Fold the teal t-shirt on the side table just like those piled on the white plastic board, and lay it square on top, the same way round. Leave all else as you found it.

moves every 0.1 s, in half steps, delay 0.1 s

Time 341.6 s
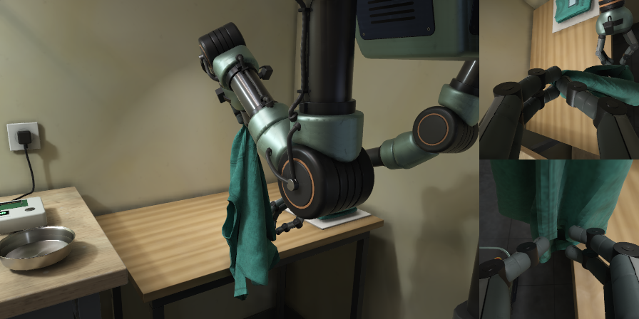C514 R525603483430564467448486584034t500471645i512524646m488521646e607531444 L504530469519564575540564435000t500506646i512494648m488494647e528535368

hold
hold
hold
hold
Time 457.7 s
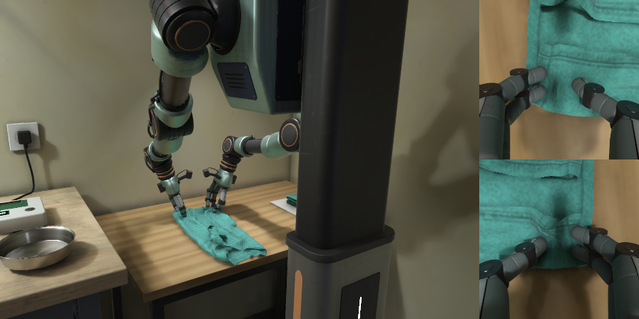C514 R477624573466594496460490591025t500478645i512520647m488521647e544548515 L450624562527593523540511409026t500522645i512479646m488479647e458533483

Rt500504500i500495500m500495500 L505502491t500496501i500505500
R503504490t500504501i500495500m500494500 L505502491t500496500i500505500m500506499
R503504490t500504501i500494500 L505504489498500500500t500495500i500505500m500506500
R505504491t500505500i500494500m500494500 Lt500495500i500505500m500506500
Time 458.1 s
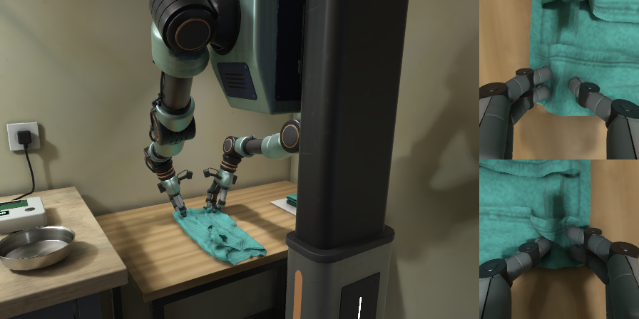C514 R477624572466594496460489591015t500483646i512514647m488517647e545549514 L450624561527593523540511409016t500517646i512486647m488484647e460535480

R505504491t500506500i500494500m500494500 L505504491t500495500i500505500m500505500
Rt500506500i500494500m500494500 L505504489t500495500i500505500m500506500
R503504490t500506500i500494500m500497500 L506504487t500494500i500505500m500503500
R503506490t500507499i500493499m500499499 Lt500494500i500505500m500501500
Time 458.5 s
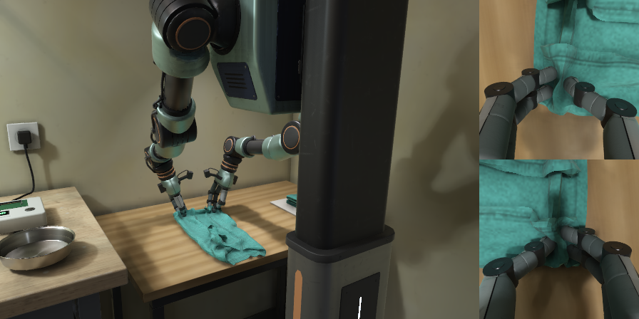C514 R478624572466594496460489591007t500488646i512509647m488514647e545549513 L451624561527593523540511409007t500513646i512490647m488487647e460536480

Rt500505499i500492499 Lt500494499i500506499
Rt500508496i500492496m500492497 Lt500493499i500507499m500501499
Rt500519490i500484492m500483494 Lt500498499i500508499
Rt500528483i500476487m500475490 Lt500492497i500507497m500506498
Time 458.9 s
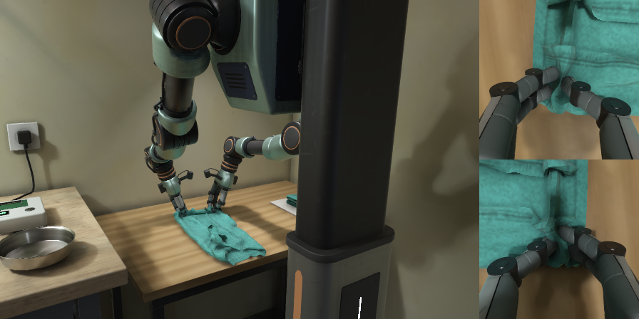C514 R478624571466594496460489591004t500490647i512507649m488515647e545549512 L451624560527593523540511409004t500510647i512492648m488486647e461537479

Rt500530481i500475485m500475488 Lt500481490i500515492m500515494
Rm500477489 Lt500472483i500522487m500523490
Lt500469481i500525486m500524489
Ri500475486 Lt500470481
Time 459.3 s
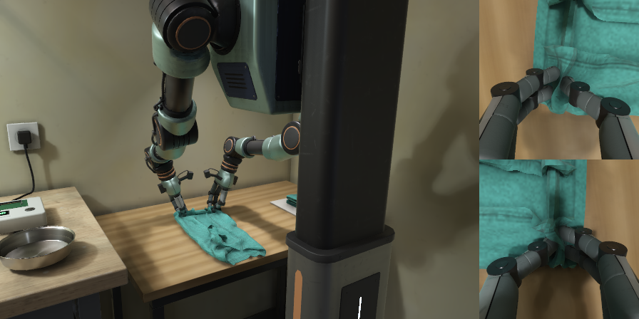C514 R478624571466594496460489591001t500491646i512507647m488511646e545549512 L451624560527593523540511409000t500508646i512493648m488489646e461537479

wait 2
R503498494 L501498492500500498500
R505494494498498502500 L501492490
R503488492498496504500 L501486490500498496500
R503484494498496504500 L503482492503496494500
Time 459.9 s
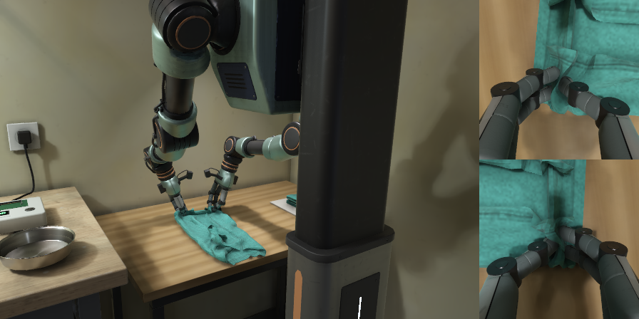C514 R478623570465593495459490591001t500491646i512507647m488511646e546550512 L451623559529593523540510409000t500507645i512493648m488490646e462539477

R503478494498496504500 L503478492503496494500
R503476494497496506500 L501476492503498494500t500472482
R501476494497496506500 L501476492503498494500
R501476494497496506500 L501476490503498494500
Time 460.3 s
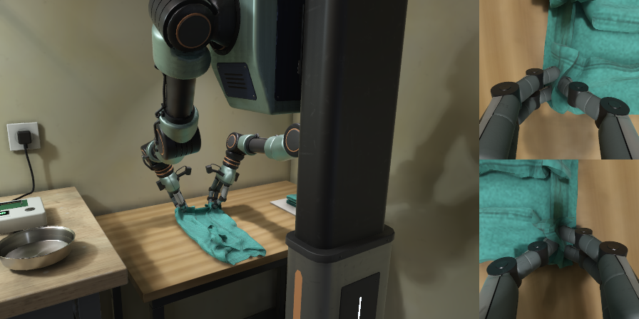C514 R478620570462592492457490590001t500491646i512507647m488511646e547551511 L451620559531591526543511410000t500507645i512493648m488490646e463542474

R501476494497496506500 L503476488503498494500
R503476492497496506500 L502474486503498494500
R501474490497496506500 L504474486503496494500
R501474490498496504500 L504474486503496494500
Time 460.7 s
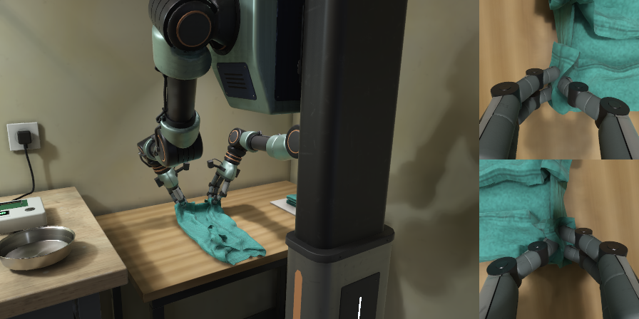C514 R478615568459590489455490589001t500491646i512507647m488511646e549552510 L452614556535589528545511411000t500507645i512493648m488490646e465546469

R501474492497496506500 L504476484503498494500
R501476490497496506500 L502476484503498494500
R501478490500496504500 L504478482503498494500
R499478490500496504500 L504478482502498496500
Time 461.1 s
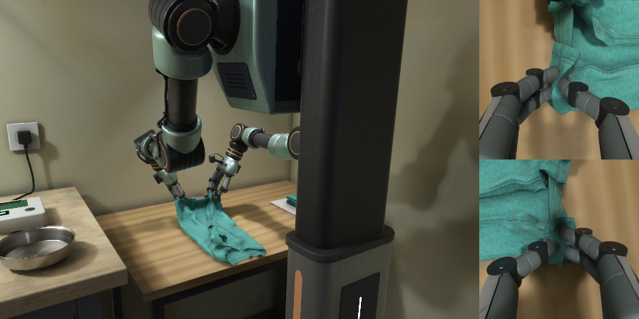C514 R478610567456589487453490588001t500491646i512507647m488511646e550552509 L452610553538587531547510412000t500507645i512493648m488490646e466548465

R501480490498496504500 L504480484502498496500
R501480492498496504500 L502482486502498496500
R501484494498498504500 L501486488502498496500
R501486494500498504500 L503486490500498496500
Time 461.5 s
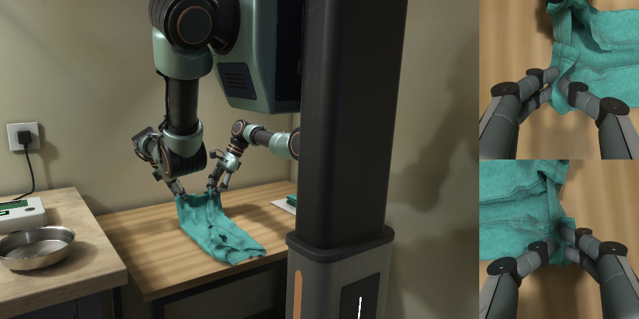C514 R478606565454588485451490587001t500491646i512507647m488511646e550553508 L453606551539586533548511413000t500507645i512493648m488490646e467550462

L503490494
R500496496
hold
hold
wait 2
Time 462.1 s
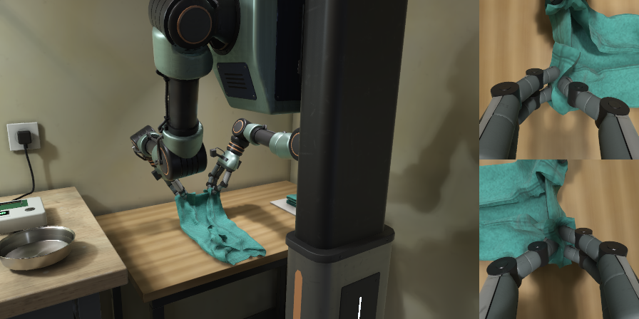C514 R478605565453587484451489586001t500491646i512507647m488511646e551553508 L453605550540585533549510414000t500507645i512493648m488490646e467551461

B499500500
B492500500
B479501500
L503496494502500500500 B464503499
B450504499
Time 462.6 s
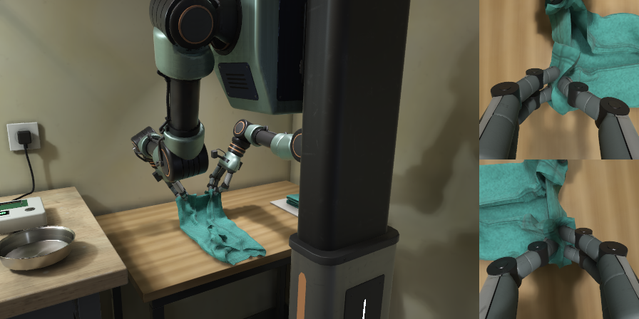C514 R481606559454587484451490586001t500491646i512507647m488511646e554553501 L456606545541585532549509413000t500507645i512493648m488490646e471551454

B442504499
B438504499
B440504499
B443504499
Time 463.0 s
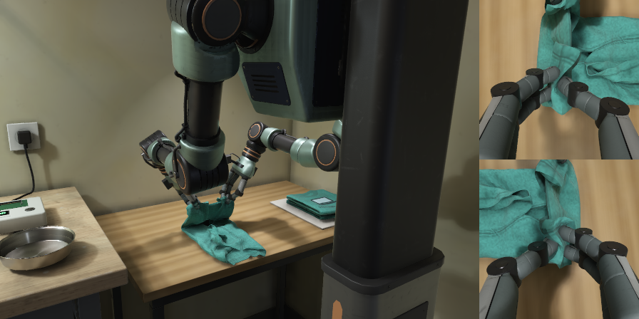C514 R494605536453587485451489587001t500491646i512507647m488511646e566553479 L469605521540585533549511413000t500507645i512493648m488490646e483551432

B453503499
R500498502 B467502499
B482501500
hold
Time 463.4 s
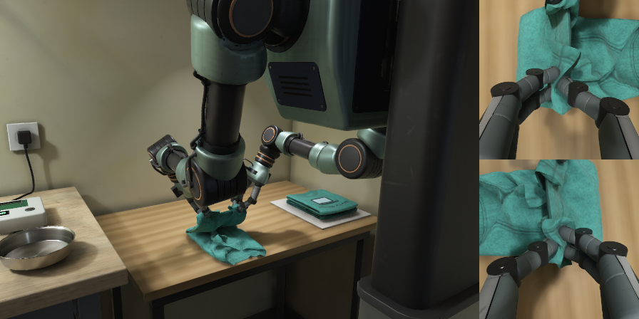C514 R502605522453587485451489587001t500491646i512507647m488511646e573553466 L476605508540585533549511413000t500507645i512493648m488490646e490551420

hold
hold
hold
hold
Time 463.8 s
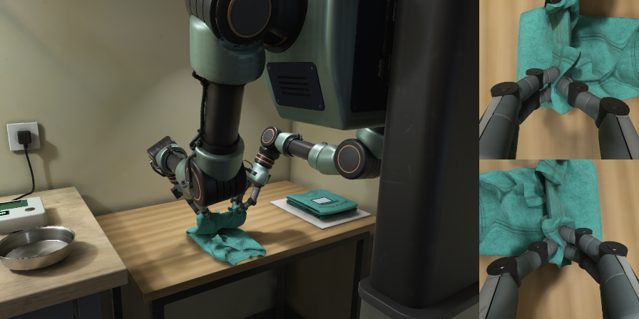C514 R501606524453587484451490587001t500491646i512507647m488511646e573553467 L475606510541585533549510413000t500507645i512493648m488490646e490551420

hold
hold
hold
hold
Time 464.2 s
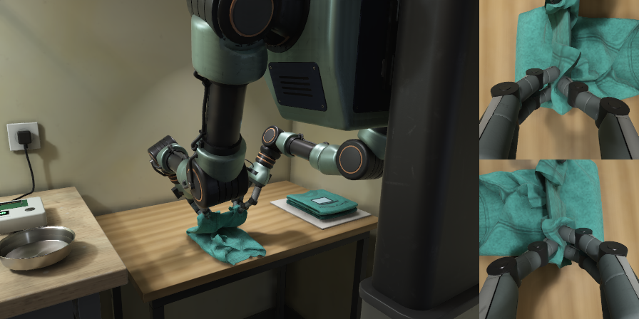C514 R501605523453587484451489587001t500491646i512507647m488511646e573553466 L476605509540585533549511413000t500507645i512493648m488490646e490551419

hold
hold
R505500491 L505500491
R508502487 L508502487
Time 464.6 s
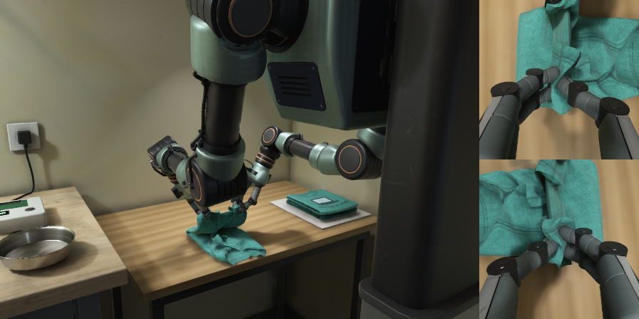C514 R501605523453587484451489587001t500491646i512507647m488511646e573553466 L476605509540585533549510413000t500507645i512493648m488490646e490551419

R508504483498498502500 L510504483500500498500
R508506483 L510504481
R510508481498498502500 L510508479500498498500
R511508477 L513508477500498498500
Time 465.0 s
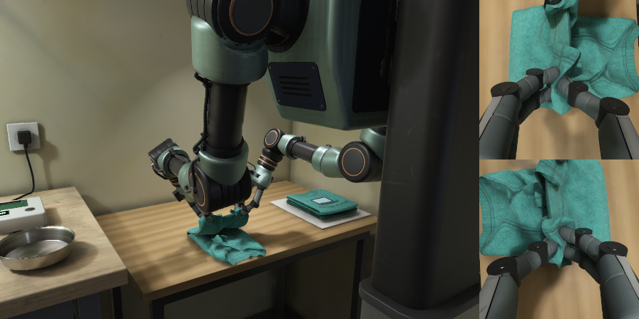C514 R503607520453587483451490586001t500491646i512507647m488511646e575554464 L478607505541585533549510413000t500507645i512493648m488490646e492552417

R513510477498498502500 L513508475
R511510477 L513510475500500498500
R512514479498498502500 L513514477
R510514479498498502500 L510514479500498498500
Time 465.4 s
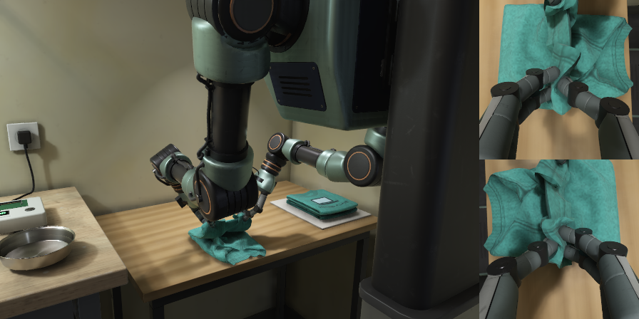C514 R505609516452586481450491586001t500491646i512507647m488511646e577555461 L480609501542584534550509414000t500506645i512493648m488490646e494554412

R510516481496498502500 L510516479498498496500
R510516481 L510516479
R510516483498498502500 L510518481500498498500
R510518485498498502500 L510518483500498498500
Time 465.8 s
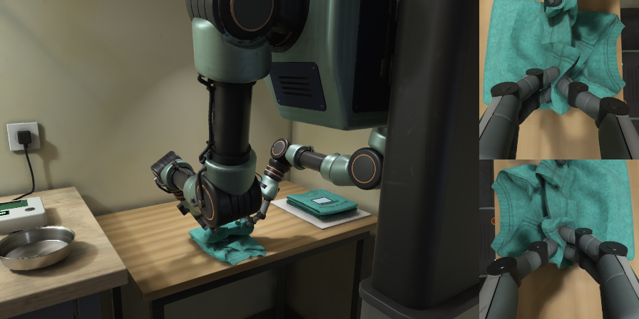C514 R507613512451585479449492585001t500491646i512507647m488511646e580556458 L482613497543583534551508415000t500506645i512493648m488490646e496556408

R508516485 L508516485
R508514487498500502500 L508516487500500498500
R505512489 L505514489
R505512491498498502500 L505512489500500498500
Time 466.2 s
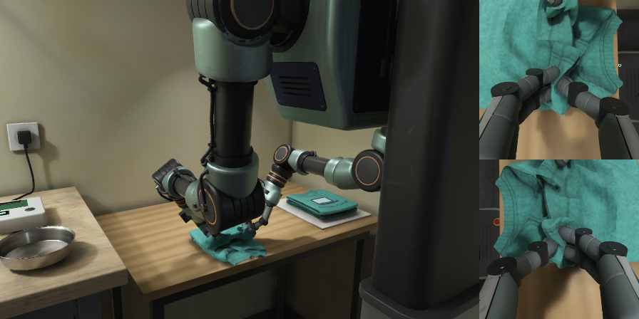C514 R508616509451584477448493585001t500491646i512507647m488511646e581557457 L484616495544583534552507415000t500506645i512493648m488490646e497556406

hold
R502502498
hold
hold
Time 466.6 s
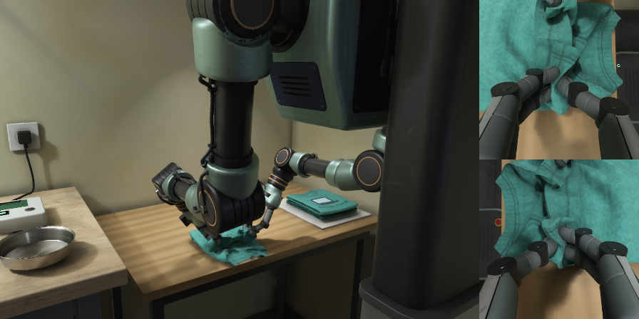C514 R509618509450583476448493585001t500491646i512507647m488511646e581557457 L484618494545583534552507415000t500506645i512493648m488490646e497557405

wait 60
Rt500526484i500478488m500481491 Lt500476485i500522488m500518491
R500498500t500512492i500492494m500492496 L500498500t500490493i500508494m500507496
R500498498t500495498i500507498m500505499 L500498498t500508499i500493498m500495500
R502498496498500500500t500488500i500513500m500509501 L502498496498498500500t500514501i500487500m500490501
R505498493490500497500t500487501i500514501m500511502 L505500491493498493500t500516501i500486500m500489501
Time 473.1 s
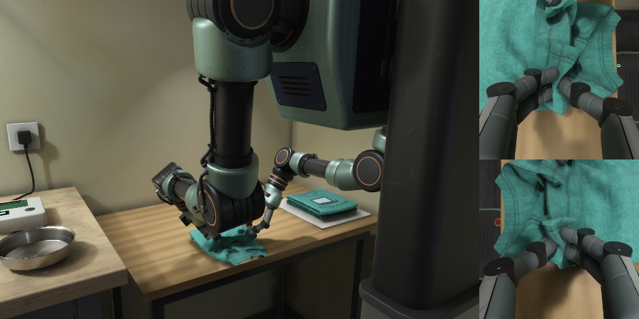C514 R509618509450583476448493585010t500486644i512512646m488514645e581557457 L484618493545583534552507415008t500513644i512488646m488486646e497557405

R509498489482500496500i500509501m500507501 L509500489485500488500t500510501i500490501m500493501
R512500485480500496500t500497500i500503500m500503500 L510500485485500486500t500503500i500497500
R512502483484500496500 L512500483489500489500
R512502479488500499500t500501500 L513502477493500491500m500501500
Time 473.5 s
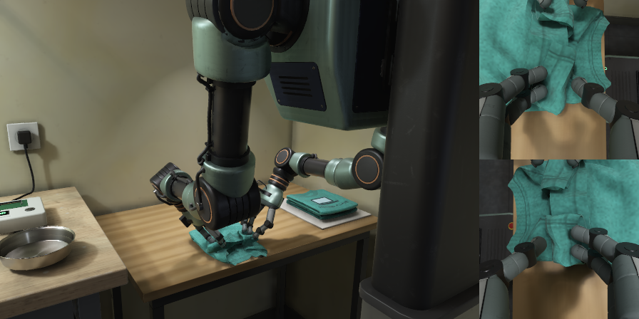C514 R511618506453581466448505585025t500478645i512520647m488520646e582557460 L486618491551581527553495415025t500522645i512480646m488479647e495556406

R513500477492500499500 L513502475495500493500
R515500476494500499500 L513502475497500494500
R515500478494500501500 L513500477499500494500
R512502481494500501500 L510500481499500494500
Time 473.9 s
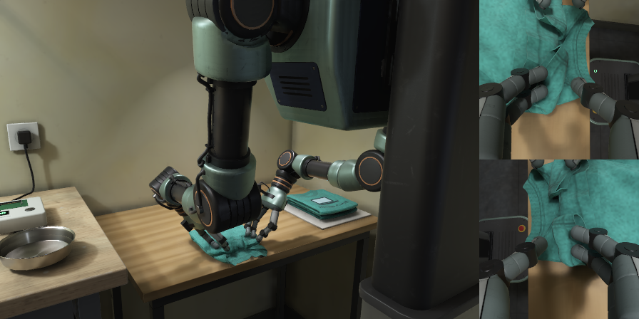C514 R513618502453580462448509585025t500479645i512520647m488521646e583557459 L489619487555580525552490415025t500522645i512480646m488480647e495557405

R510502485494500501500 L510500483498500496500
R510500485496500502500 L510502483498500496500
R512500483498502504500 L510500483500500496500
R512500481 L508500483502500496500
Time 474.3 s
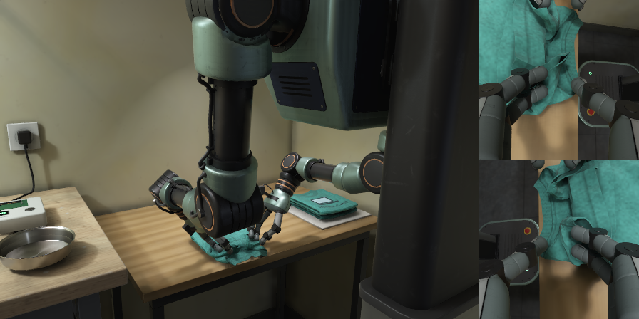C514 R515619499452578460448512585025t500479645i512520647m488521646e586558456 L491619483558578524552488415025t500522645i512480646m488480647e496558401

R512502481500500504500 L510500481504500496500
R510498483500500504500 L510500481
R510498483498500504500 L510498483502500498500
R510496483498500504500 L510496483502500496500
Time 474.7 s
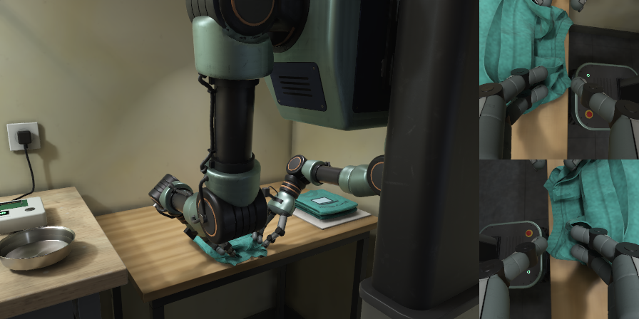C514 R517619495450576459448511585025t500479645i512520647m488521646e588559454 L492619480559577526552489415024t500522645i512480646m488480647e497558398

R510492485 L508492483504498496500
R509482489500500502500 L504482486
R509470495 L501470490
R510462499 L497460494
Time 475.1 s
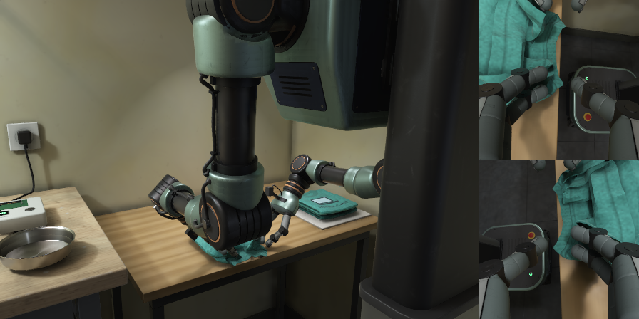C514 R519616493448575459448511585025t500479645i512520647m488521646e591559451 L494616477560575528553490416024t500522645i512480646m488480647e499559393

R510456503 L495456493
R507454507506500501500 L490456497502502504500
R503454510510500499500 L488456501505500509500
R500460516512500499500 L485460506507500511500
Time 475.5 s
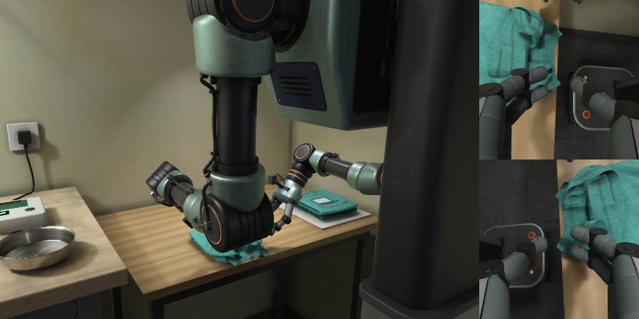C514 R521607495449577462448508585025t500479645i512520647m488521646e593559449 L492607477558576529553492415024t500522645i512480646m488480647e500559392

R498464522512500499500 L483464512507500511500
R495470528514500500500 L478470520505500513500
R490476531514500500500 L475476523505500511500
R488480535514500500500 L473480525507500511500
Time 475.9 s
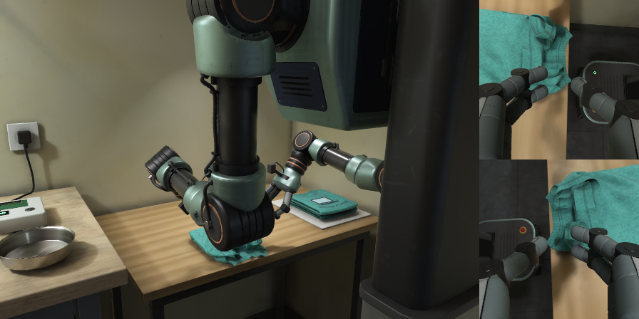C514 R520601500449580469448500586025t500479645i512520647m488521646e591559451 L487601480551580532553500415024t500522645i512480646m488480647e499559394

R488484535512500499500 L475484525507500511500
R488488533512500499500 L475486525507500511500
R490490533512500501500 L477490526505500511500
R491492529510500501500 L479492522505500509500
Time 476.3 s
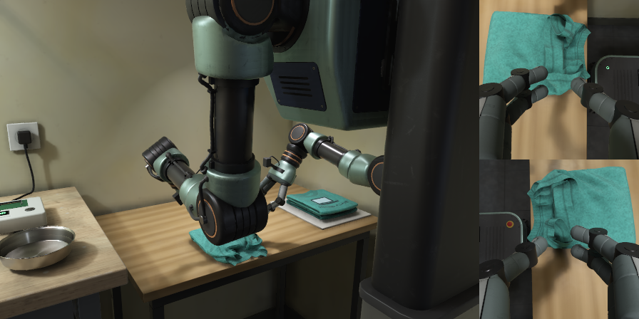C514 R517599508449582476448492585025t500479645i512520647m488521646e588558454 L481599486545582535553507415024t500522645i512480646m488480647e497558398

R493492523508500499500 L484492518503500506500
R495494511 L491496511
hold
L500498498502500500500
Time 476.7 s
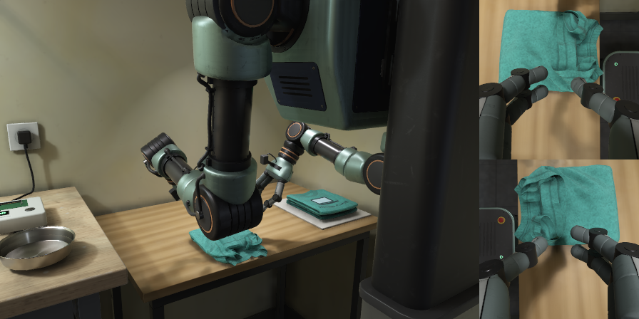C514 R516598511449583479448490585025t500479645i512520647m488521646e587558456 L479598489543583536552510415024t500522645i512480646m488480647e496558400

R502498498
hold
Rt500496500i500504500m500504500 L502498500t500496500i500504500m500505500
R494500499498500500500t500487500i500513500m500513500 L501500508i500505500
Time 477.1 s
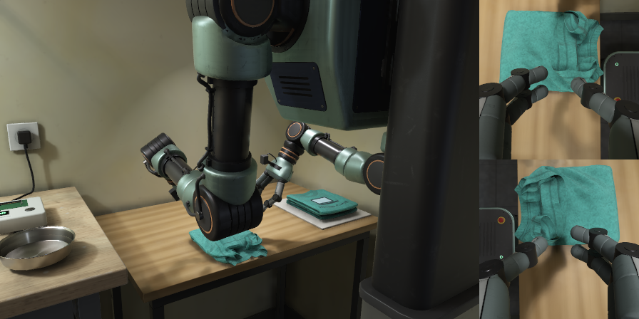C514 R516598511449583479448490585025t500479645i512520647m488521646e587558456 L479598489543582537552511415024t500521645i512480646m488481647e496558400

R488500497494500497500t500487500i500513500m500513500 L500502516500500498500t500496500m500506500
R484500496493500495500 L499502524t500496500i500505500m500506500
R482500496493500495500 L501504528498500496500t500496500i500505500m500504500
R478502496491500495500 L501506530t500496500
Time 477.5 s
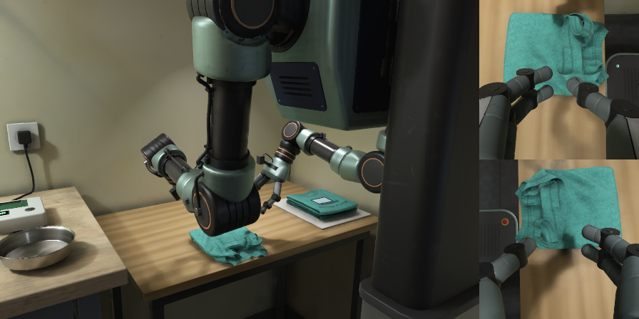C514 R513598511451584475448495585051t500465646i512533647m488534647e583557458 L479599494544582537552509415011t500515645i512486647m488488647e494557404

R478504496489500493500 L500508532500500496500t500498499i500502499m500503499
R478504498489500493500 L502512532500500496500t500493498i500505498m500506498
R478504498489500493500 L502516532500500496500t500499500i500501500m500502500
R478508496487500492500 L505522531500500496500t500496499i500504499m500503499
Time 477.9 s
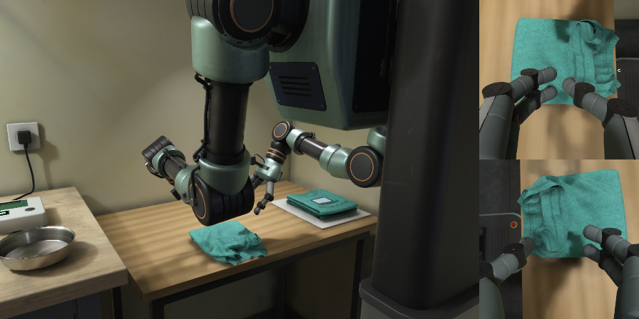C514 R508600510456584468448505585052t500465646i512534647m488534646e577555462 L479602501547580536552508415002t500510644i512490645m488492646e492555411

R478510496487500492500 L505528529t500502501i500499501m500497501
R480512496489500493500 L507534527
R482514496491500495500 L507538523i500498501
R485518494491500495500 L508540519500500500500t500501501
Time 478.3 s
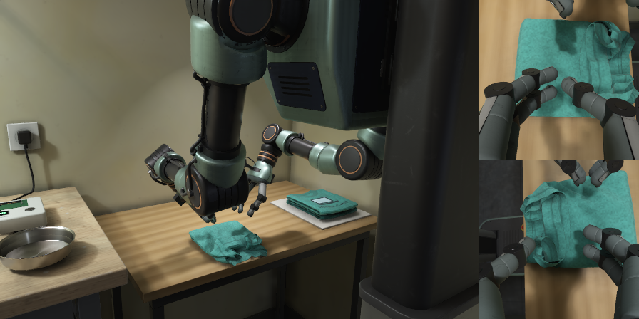C514 R504602510460583461448515584052t500465646i512534647m488534646e572552466 L480609507548580536552507415005t500512645i512490646m488490647e490552416

R487522494491500495500 L504540519
R489526493491500493500 L502538516
R491528493491500495500 L498534514500500502500
R493528491494500497500 L497528512500500504500
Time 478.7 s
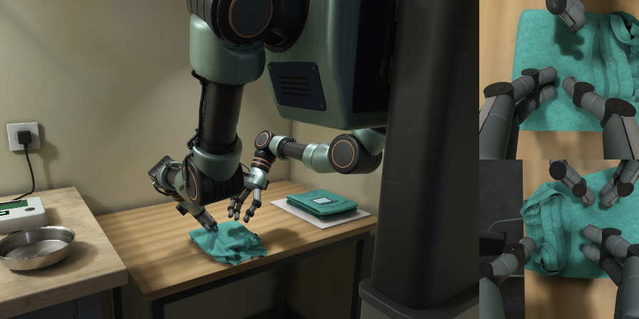C514 R501608508464581455449523583052t500465646i512534647m488534646e569550471 L480617510548580536552507415006t500512646i512490646m488490647e487550421

R495528491 L497524512500500504500
R497528490 L497518510498498504500
R499524492 L495514506
R501522490 L496508504500500502500
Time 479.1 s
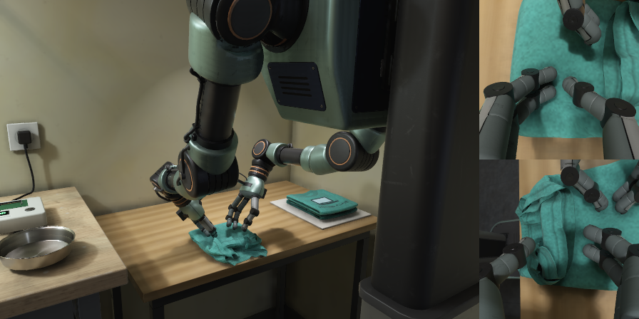C514 R500614507464581454449524583052t500465646i512534647m488534646e568549471 L479622513546581535553507415006t500512646i512490646m488490647e485547425

R503522488 Lm500499500
R510516483
R515508478498502502500 Lm500498501
R519500472498502504500 Lm500497501
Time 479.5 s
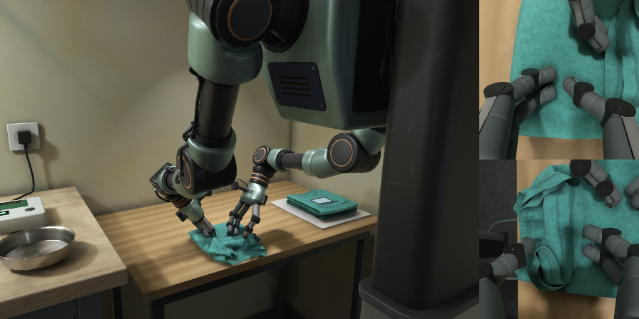C514 R502618504463581454449524583052t500465646i512534647m488534646e570551469 L479622513546582535552507415005t500512646i512490646m488491646e485547425

R520500470497502506500
R520500468 Lt500499500m500497501
R522500466496500504500m500499500 Lm500497501
R522498466495502506500
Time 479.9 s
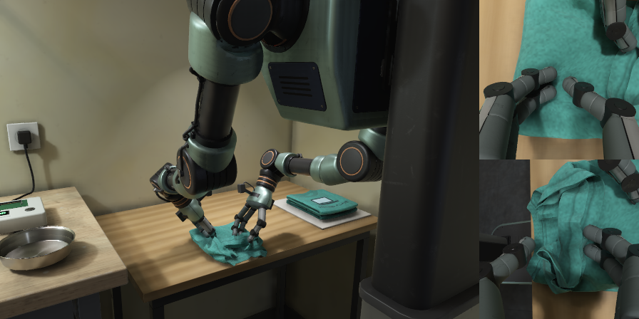C514 R505618498460579453449524583053t500465646i512534647m488537647e574554462 L479622513546582535552507415006t500512646i512490646m488490646e485547425

R522500468495502507500m500497500
R522502466495502506500m500494500 Lt500499499m500496501
R524504466496502504500m500491499
R524504466496502504500m500488499
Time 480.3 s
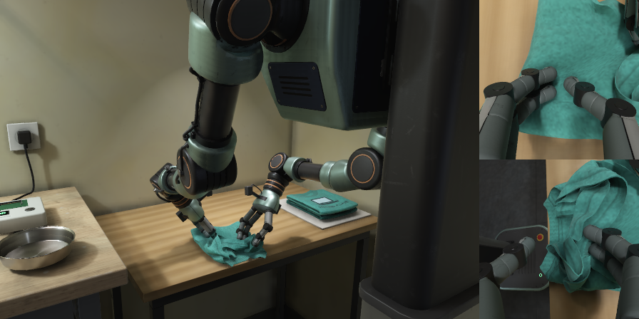C514 R509618492456576452449523583056t500465646i512534647m488543648e579557456 L479622513546581535552507415008t500515646i512490646m488490646e485547425

R523504470m500486498 Lt500496498m500496502
R521504472498500504500m500488498 Lt500497499m500496502
R521504470496500504500m500486498
R521504472496502502500m500485498 Lt500495498
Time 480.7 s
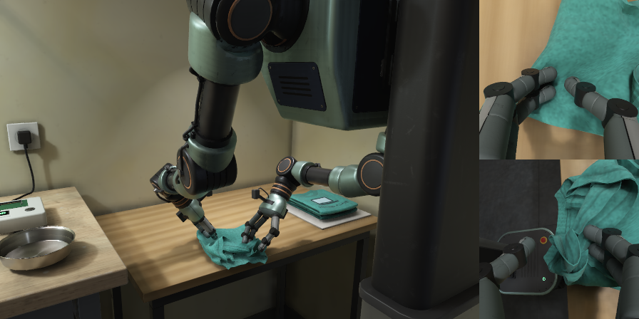C514 R512618486453573451448523583056t500465646i512534647m488542647e583558451 L480622513547581535552506415009t500515646i512490646m488489646e485547425

R521502472496502502500m500482497 Lt500494498
R521500472496502502500m500479497 Lt500492498
R521494476494502499500m500476496 Lt500491497i500499501m500495502
R520482484m500473496 Lt500489496
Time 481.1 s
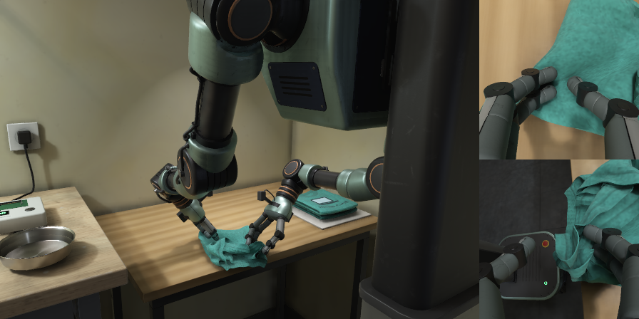C514 R514618483450572451449522583058t500465646i512534647m488545647e586559447 L480622512547581534552506415011t500518647i512490646m488490646e485547425

R521468492496500498500m500470495 Lt500487495m500494502
R523456497m500468494 Lt500485494
R513446510502502500500m500498500 Lt500497499
R512448517506500499500m500512503 L502498498t500504502
